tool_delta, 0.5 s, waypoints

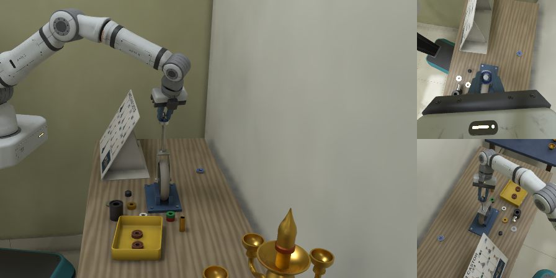R -128 451 1378, -21 87 46, 90 -2 44, 22. Camera 767, 2 36 93, 100 -6 0

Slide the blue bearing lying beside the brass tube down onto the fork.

R451498585501500501500
